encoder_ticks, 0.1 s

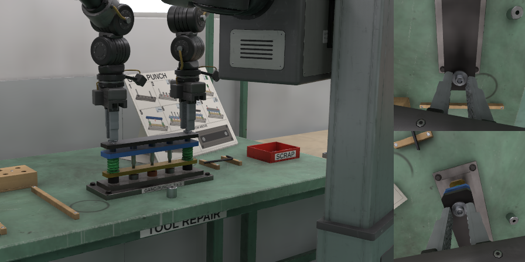R joints 101 13 -122 117 -59 -3 -59, 425 -121 1011, 0 0 -100, -93 36 0, 21. L joints 100 10 -121 100 -60 5 58, 496 98 1010, 0 0 -100, -86 51 0, 21. Torso joints 875. Base. Camera -500 1135 1293, 57 -80 -19, -81 -58 1
3198,2199,664,3383,1374,2017,1377,21,3184,2158,673,3183,1369,2104,2711,21,875,0,0,2048

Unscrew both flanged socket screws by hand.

3183,2208,686,3381,1351,2011,1741,21,3213,2139,621,3190,1421,2120,2360,21,876,0,0,2048
